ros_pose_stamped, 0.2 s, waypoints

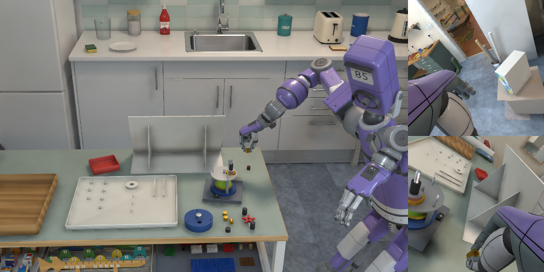R 372 -432 135, 0 0 -100, 90 -43 0, 2, tips 15 34 124, 16 57 125, 6 44 63, -10 42 56. L 362 385 396, 0 0 -100, -94 -34 0, 96, tips 15 12 123, 21 -106 124, 4 -106 125, -13 -107 122. Base. Camera 1018 1305 1169, -22 -86 -47, -97 24 2
right_pose: {position: {x: 0.3720, y: -0.4324, z: 0.1348}, orientation: {x: -0.846, y: -0.534, z: 0.001, w: 0.001}}
right_gripper: {position: 0.0018}
right_thumb: {thumb_x: 0.0149, thumb_y: 0.0340, thumb_z: 0.1242}
right_index: {index_x: 0.0159, index_y: 0.0574, index_z: 0.1254}
right_middle: {middle_x: 0.0065, middle_y: 0.0442, middle_z: 0.0633}
right_ring: {ring_x: -0.0099, ring_y: 0.0423, ring_z: 0.0564}
left_pose: {position: {x: 0.3616, y: 0.3850, z: 0.3962}, orientation: {x: -0.819, y: 0.573, z: 0.000, w: 0.001}}
left_gripper: {position: 0.0960}
left_thumb: {thumb_x: 0.0150, thumb_y: 0.0120, thumb_z: 0.1231}
left_index: {index_x: 0.0211, index_y: -0.1057, index_z: 0.1242}
left_middle: {middle_x: 0.0040, middle_y: -0.1062, middle_z: 0.1253}
left_ring: {ring_x: -0.0126, ring_y: -0.1069, ring_z: 0.1215}
base: {forward: 0.0000, left: 0.0000, turn_left: 0.000}

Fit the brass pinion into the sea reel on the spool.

right_pose: {position: {x: 0.3930, y: -0.4165, z: 0.1768}, orientation: {x: -0.763, y: -0.646, z: 0.001, w: 0.001}}
right_gripper: {position: 0.0003}
right_thumb: {thumb_x: 0.0161, thumb_y: 0.0485, thumb_z: 0.1194}
right_index: {index_x: 0.0179, index_y: 0.0444, index_z: 0.1207}
right_middle: {middle_x: 0.0064, middle_y: 0.0442, middle_z: 0.0627}
right_ring: {ring_x: -0.0099, ring_y: 0.0425, ring_z: 0.0563}
left_pose: {position: {x: 0.3615, y: 0.3851, z: 0.3971}, orientation: {x: -0.819, y: 0.573, z: -0.001, w: 0.001}}
base: {forward: -0.0001, left: 0.0000, turn_left: 0.000}
